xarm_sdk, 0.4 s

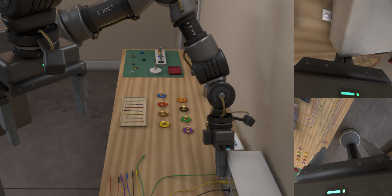R 452 72 1214, 0 0 -100, 0 -100 0, 110. L 547 482 898, 31 -27 -91, 64 -65 41, 5. Camera 859 -120 1504, -61 61 -51, 71 70 1
right.set_servo_cartesian([451.8, 72.4, 1213.7, 180.0, 0.0, 0.0])
right.set_gripper_position(850)
left.set_servo_cartesian([547.0, 481.9, 898.3, 155.7, -1.8, 45.5])
left.set_gripper_position(35)

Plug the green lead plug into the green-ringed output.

right.set_servo_cartesian([451.5, 72.6, 1213.8, 180.0, 0.0, 0.0])
left.set_servo_cartesian([545.7, 482.1, 898.2, 155.7, -1.8, 45.6])
left.set_gripper_position(151)
